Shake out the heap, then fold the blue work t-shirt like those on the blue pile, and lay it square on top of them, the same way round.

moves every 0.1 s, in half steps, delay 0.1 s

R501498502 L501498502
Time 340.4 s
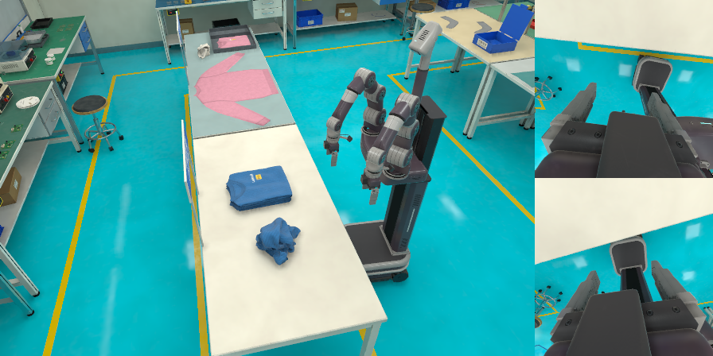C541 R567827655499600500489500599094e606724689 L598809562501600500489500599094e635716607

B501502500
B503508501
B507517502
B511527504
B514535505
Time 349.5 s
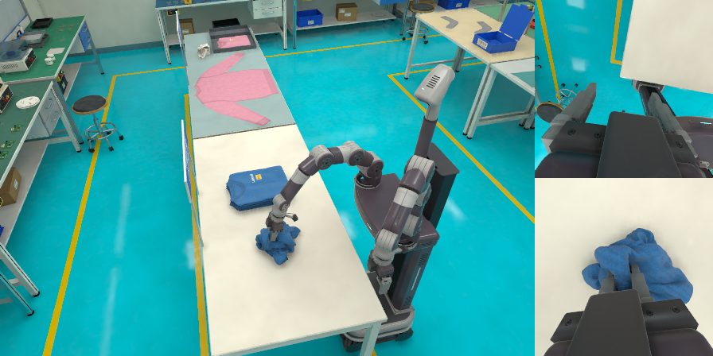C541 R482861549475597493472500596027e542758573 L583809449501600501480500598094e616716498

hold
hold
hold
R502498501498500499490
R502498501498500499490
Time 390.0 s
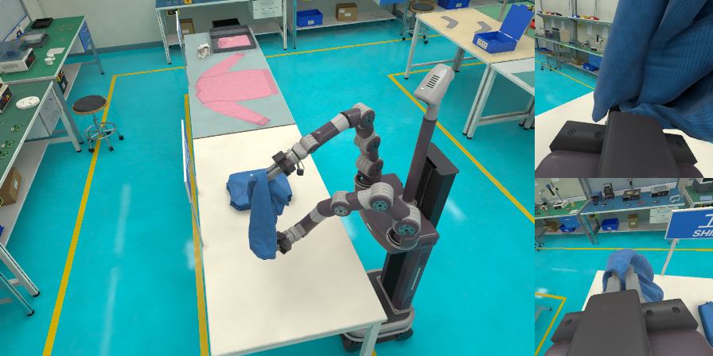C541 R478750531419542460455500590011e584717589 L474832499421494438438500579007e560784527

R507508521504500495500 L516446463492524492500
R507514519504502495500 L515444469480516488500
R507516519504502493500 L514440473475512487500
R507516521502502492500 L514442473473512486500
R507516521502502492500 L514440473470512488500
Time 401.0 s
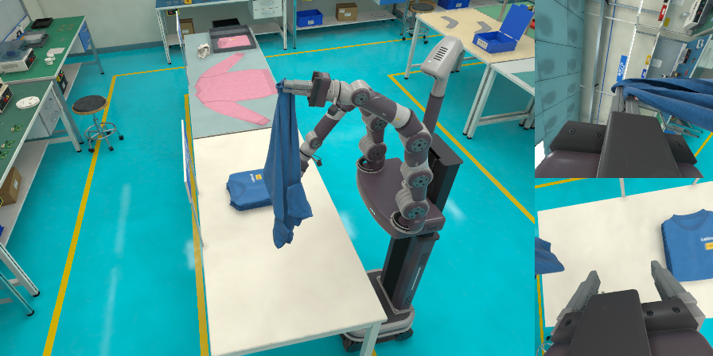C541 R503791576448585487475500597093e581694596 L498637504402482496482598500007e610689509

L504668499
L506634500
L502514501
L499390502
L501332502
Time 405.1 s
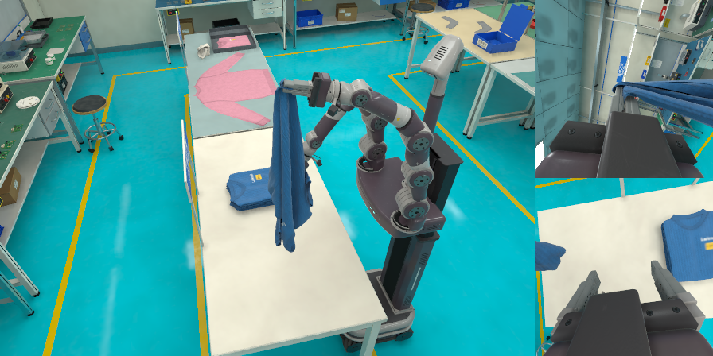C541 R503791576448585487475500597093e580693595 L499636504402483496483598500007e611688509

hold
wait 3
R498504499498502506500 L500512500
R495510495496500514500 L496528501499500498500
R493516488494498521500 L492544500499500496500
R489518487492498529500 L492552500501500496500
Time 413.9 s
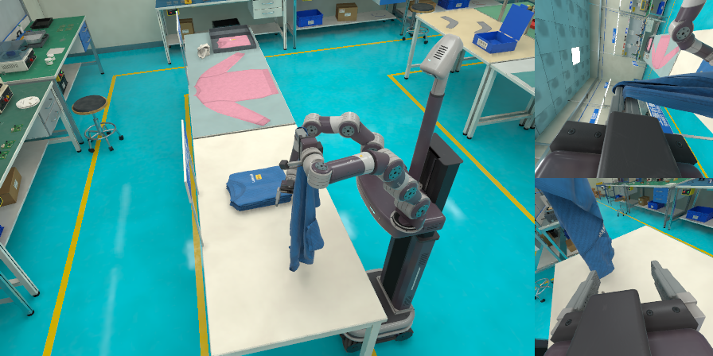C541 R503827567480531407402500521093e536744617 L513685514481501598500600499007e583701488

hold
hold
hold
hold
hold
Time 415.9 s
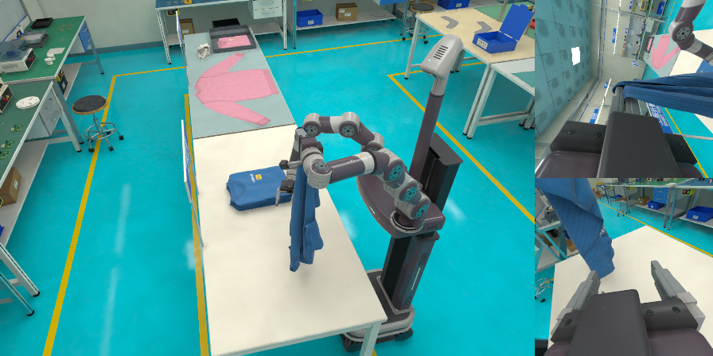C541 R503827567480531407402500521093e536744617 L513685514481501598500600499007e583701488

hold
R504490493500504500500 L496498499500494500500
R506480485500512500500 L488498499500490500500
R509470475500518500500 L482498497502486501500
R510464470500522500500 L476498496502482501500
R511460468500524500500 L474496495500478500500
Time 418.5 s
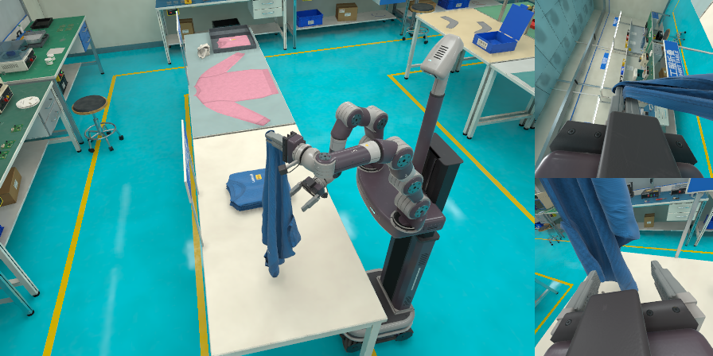C541 R510794540423531444441501581093e569709580 L486685510428500570500600500007e591694496

R503498503
hold
hold
hold
hold
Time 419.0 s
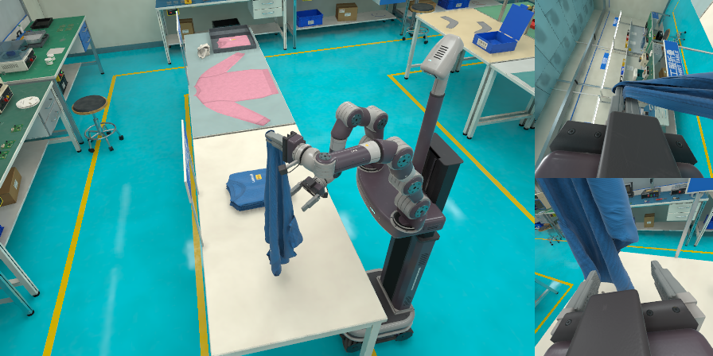C541 R510794540423531444441501581093e569709581 L486684509428500570500600500007e591694496

hold
hold
hold
hold
hold
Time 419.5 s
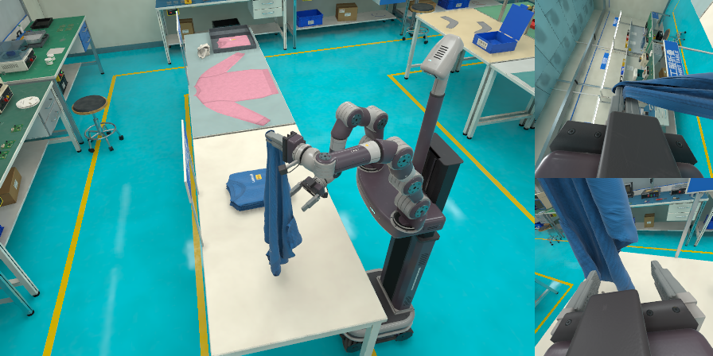C541 R510794540423531444441501581093e569709581 L486684509428500570500600500007e591694496

hold
hold
hold
hold
hold
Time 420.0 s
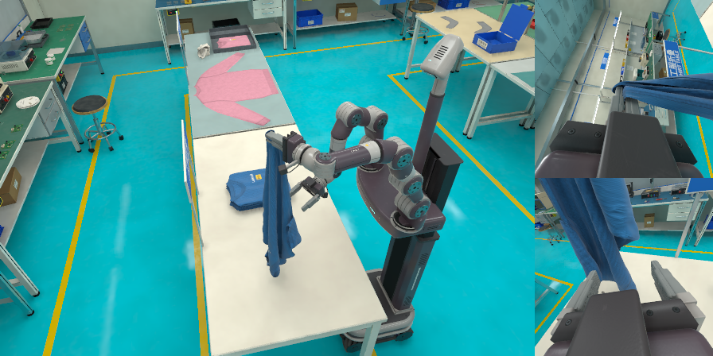C541 R510794540423531444441501581093e569709581 L486684509428500570500600500007e591694496

hold
hold
hold
hold
hold
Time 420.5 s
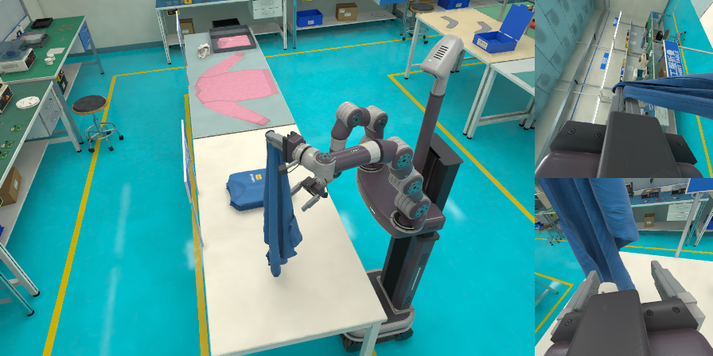C541 R510794540423531444441501581093e569709581 L486684509428500570500600500007e591694496

hold
hold
hold
hold
hold
hold
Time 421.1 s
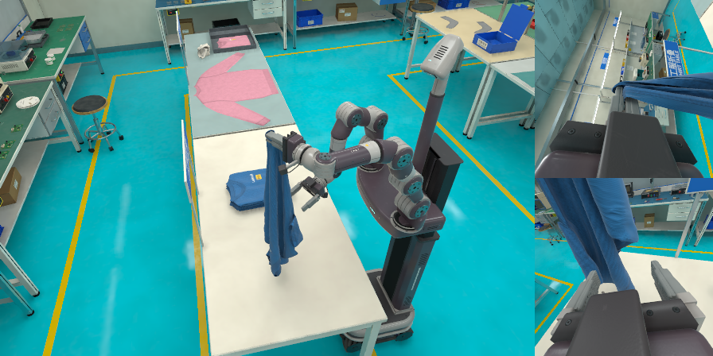C541 R510794540423531444441501581093e569709581 L486684509428500570500600500007e591694496

hold
hold
hold
hold
hold
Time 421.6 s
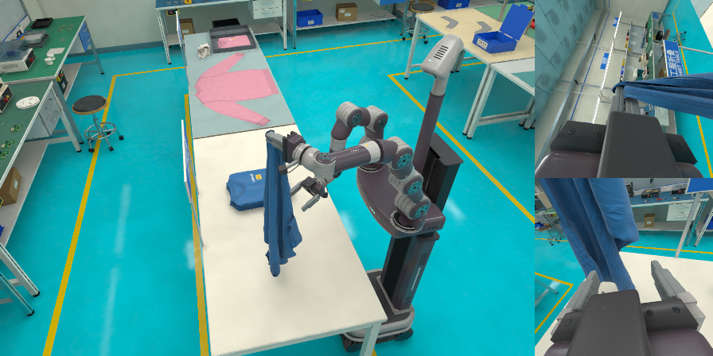C541 R510794540423531444441501581093e569709581 L486684509428500570500600500007e591694496

hold
hold
hold
hold
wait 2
R496498499496502507500
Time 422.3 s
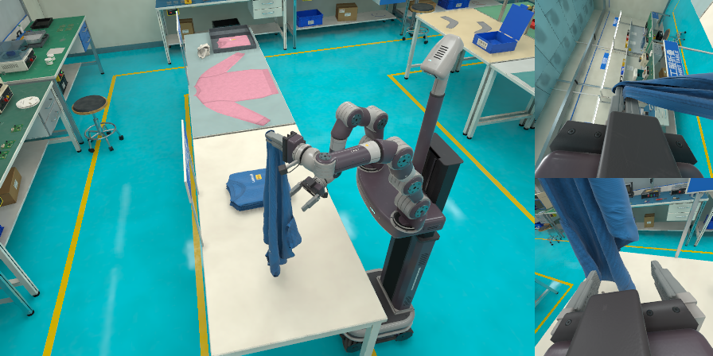C541 R510794540423531444441501581093e569709581 L486684509428500570500600500007e591694496

R491500495492502512492
R488500492488502520500
R484498489485504525495
R485498488482504526500
R484498489482504526494
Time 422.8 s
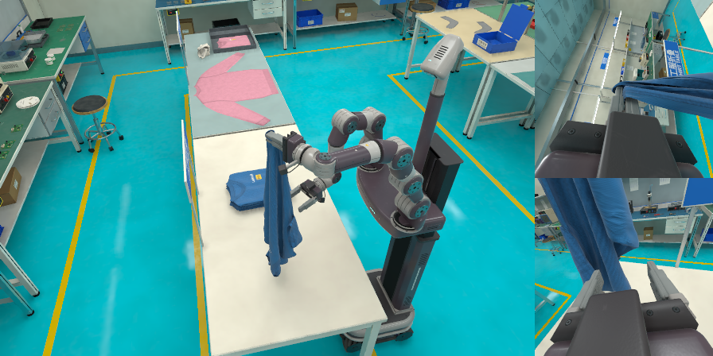C541 R507794538419516443443500582080e564717576 L486684510428500570500600500007e591694496

R484498491482504526500
R486498492482504526494
R486498490482504526500
R486498490482504526495
R486498490484504527500
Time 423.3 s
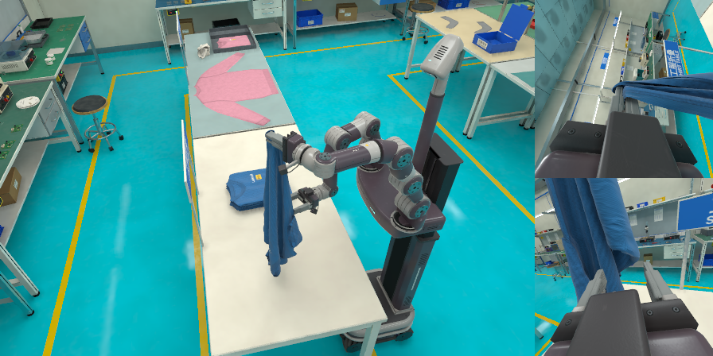C541 R502794535417488446446500584068e557733570 L486684509428500570500600500007e591694496

R488498492485504525497
R489498493486502521500e496554493 Le498504499
R493500496489502516500e499542496
R498498499494502509500e499524496
hold
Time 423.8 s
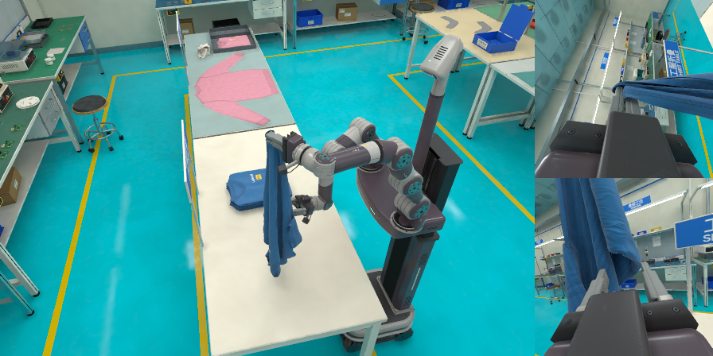C541 R499794532420464452448500585060e554748566 L486685509428500570500600500007e591695496

hold
hold
hold
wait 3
R500490500502500499500
R496482499504500495496e510476509
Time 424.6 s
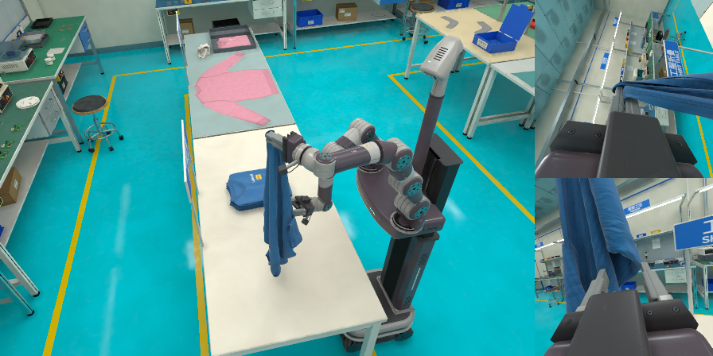C541 R498794532420463452448500586060e554748566 L486684509428500570500600500007e591695495

R492474498505500491500e515460514
R490466497505500489495
R490464497507500489500
R490466497507500489500
R490470497505500491500
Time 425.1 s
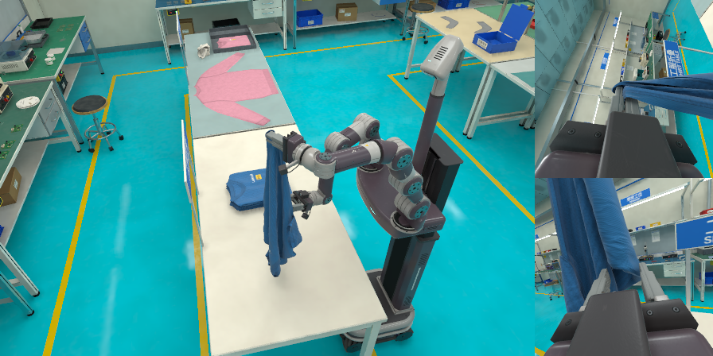C541 R496786531418472450448500586053e557738569 L486684509428500570499600500007e591695496

R492476498504500493500
R498486499
R502494501501500498500
hold
R501498502
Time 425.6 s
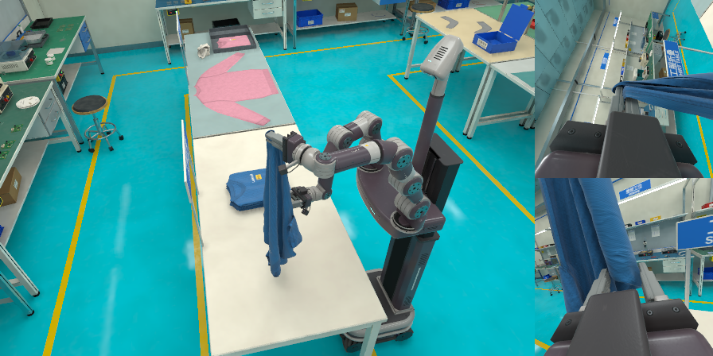C541 R495783530416478450448500586053e560731571 L486684509428500570500600500007e591695495

hold
R501498502500500500460
R502498501500500500490
R502498501500500500490
R501498502500500500493
R503498503500500500493
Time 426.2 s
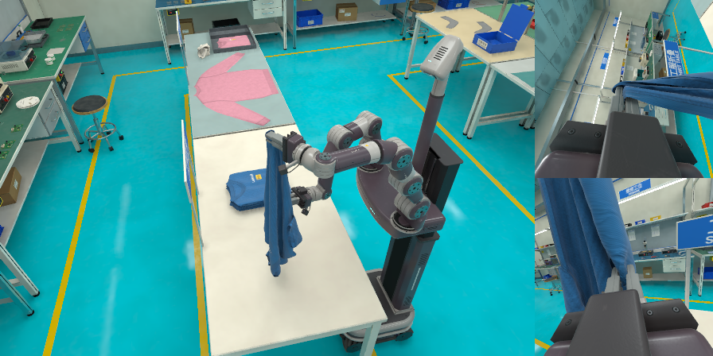C541 R494783530416478450448500586013e560731571 L486684509428500570500600500007e591695496

R503498503500500500493
hold
hold
R502498501
hold
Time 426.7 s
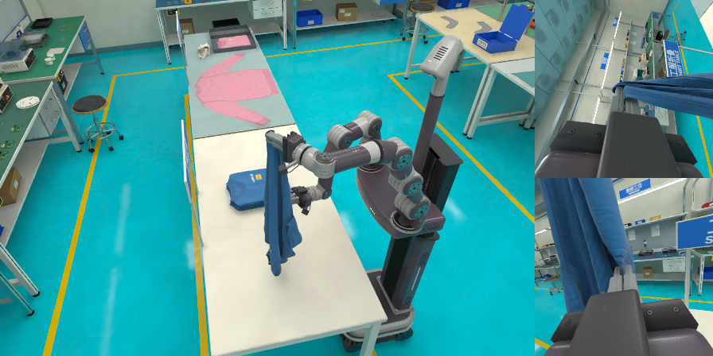C541 R494783530416478450448500586006e560730571 L486684509428500570500600500007e591695496

hold
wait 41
R499490512508502502500 L502500499500496500500
R496482522515506504500 L504502493500490500500
R493472533521510506500 L508504488500486500500
R491466539527512507500 L508506486500484500500
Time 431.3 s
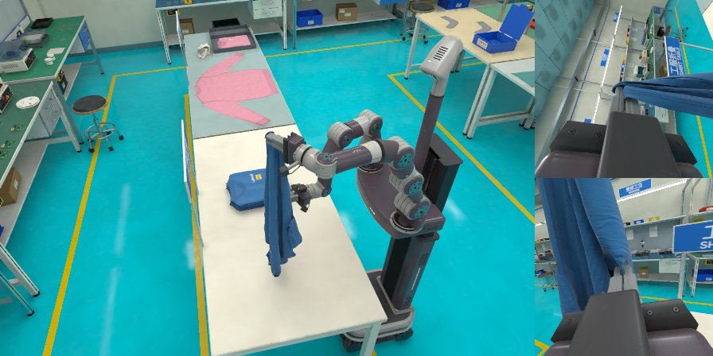C541 R493781533415480451451493587006e560728573 L486685508425500566500600500007e593694496

R488462542531514508500 L509508484500482500500
R486460542531514508500 L507508481500480500500
R486460542529514508490 L508508479500480500500
R486458542529514508500 L508508479500482500500
R488458542531514508500 L508510479500482500500
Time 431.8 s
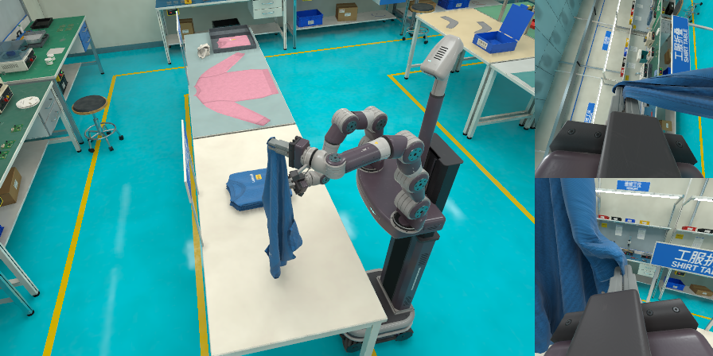C541 R490771544411486457463466586005e565717581 L488688503415499553499600500007e600691499

R489456541531514508500 L508510479501482498500
R489454539531512508500 L508510479501480498500
R488452538531512508500 L508510477498480499500
R488448538531510507500 L511512476498480499500
R490444537532510505500 L509514474501478498500
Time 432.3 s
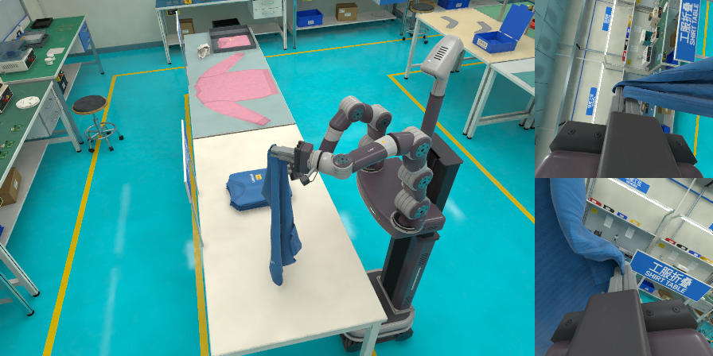C541 R486759554407491464476440576005e572707588 L489691496407500537500600499007e607689502

R490442535532508505500 L509514474501478498500
R491440533532508505500e533462522 L511514474501478498500e511496505
R490438535532508505500e529460516 L512514472499478498500e518496509
R489438532532508505500e533464517 L510516472499478498500e518496509
R489438532533508507500e537472516 L510516472501478498500e516498509
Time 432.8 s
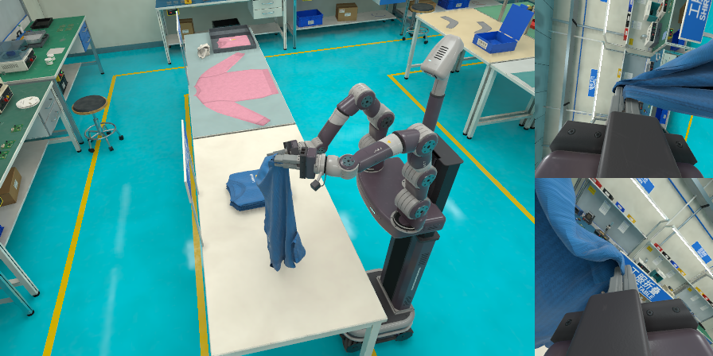C541 R483744563405497469484419556005e582697595 L491696489402502518502600499007e612688504

R491436533533508507500e536476514 L511514474501478498500e514498508
R491432533532508505500 L512514478501478498500e516498509
R492428531532508505500 L514514481501478498500e514498508
R490424528532506503500 L512516485499478498500e514500508
R489420526532504503500 L512516487499480496500e512500508
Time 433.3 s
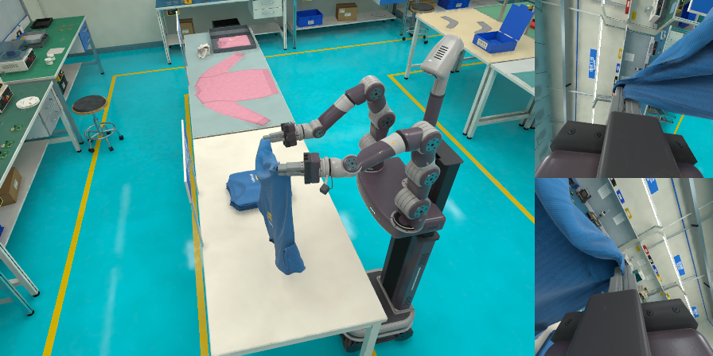C541 R480727571403501475491405530005e592691599 L494700482400503498503600500007e616687506

R489418526535504501500 L513516489501480496500e511500505
R489418524533504501500 L513514489501480496500e511500505
R492428521527504501500 L512512493501484496500e507500504
R494446515520502501500 L510510494501488498500e503500503
R498470508512502501500 Le502500501
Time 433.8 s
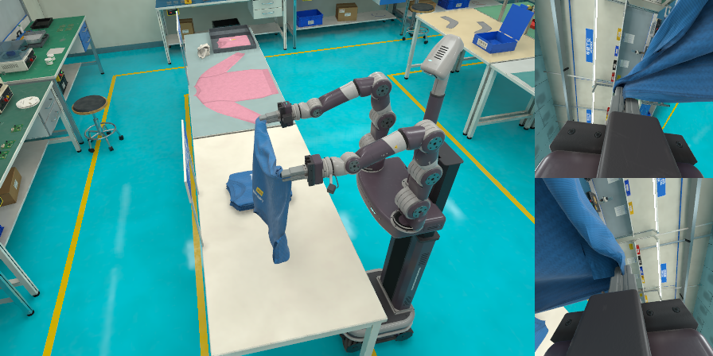C541 R477707577402507479492400502004e599688601 L496704480402506482506600501007e619687508

L502502499
R502496501499500502500
hold
hold
hold
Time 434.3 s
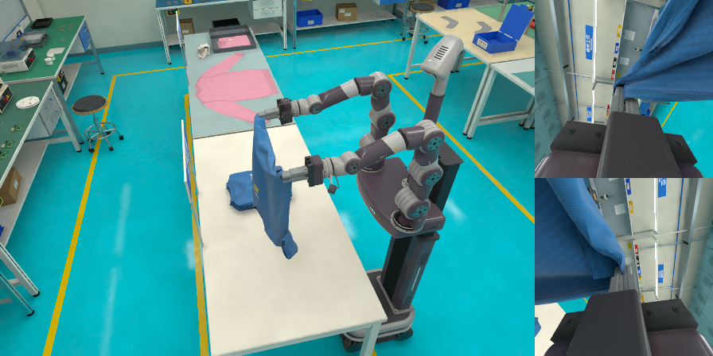C541 R476705578402507480493400499004e599688601 L496705479402506480506600501007e619688508

hold
hold
hold
hold
hold
